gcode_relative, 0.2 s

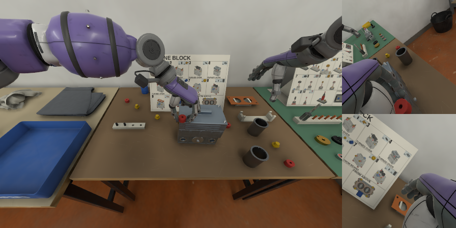R 536 -318 1043, 0 0 -100, 100 0 0, 96, tips 15 -20 119, 21 113 120, 4 114 121, -12 115 117. L 456 -41 976, -4 2 -100, 12 99 1, 29, tips 16 -24 124, 24 -69 125, 6 -69 125, -10 -41 62. Base. Head 0 45. Camera 183 0 1263, 71 0 -71, 0 -100 0

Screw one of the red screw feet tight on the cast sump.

T2 G91 G1 X0.1 Y0.0 Z-0.4 A0.0 B0.2 C17.9 S29.2
T2 M100 (ring) 0.0 0.4 0.9
